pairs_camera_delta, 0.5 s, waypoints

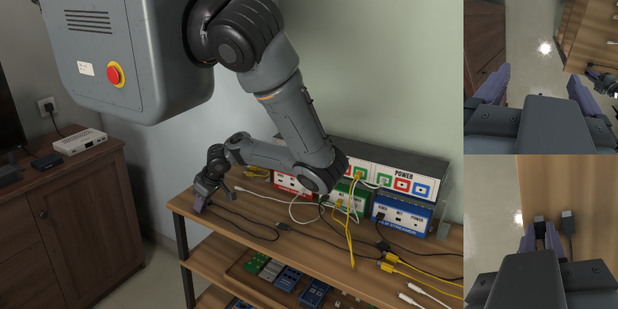R -100 163 1175, -31 72 62, 53 -41 74, 19. L -262 -263 1280, 5 89 46, 80 25 -55, 94. Base. Camera 704, -5 -89 -46

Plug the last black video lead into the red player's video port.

R: position x=+26 y=-50 z=-16 rotation rx=+0.8 ry=+10.8 rz=+5.6 grip=-19 | L: position x=+0 y=+0 z=+0 | base forward=+0 left=+0 turn_left=+0.0
